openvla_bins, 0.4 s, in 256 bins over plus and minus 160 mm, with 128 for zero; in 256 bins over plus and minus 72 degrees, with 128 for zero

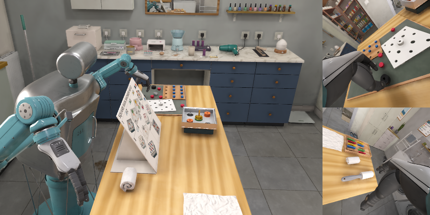R -234 208 741, -1 90 44, 71 32 -63, 96, tips 15 -12 123, 21 106 124, 4 106 125. L -116 -109 1797, -1 90 43, -97 10 -24, 25, tips 15 -19 124, 15 -75 126, 7 -43 74. Base. Camera 1588, 1 -90 -44

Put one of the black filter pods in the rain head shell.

128 128 128 128 128 128 255 128 128 128 128 128 128 128 128 128 127 132 131 128 128 128 67 128 128 128 128 128 128 128 128 128 128 128 128
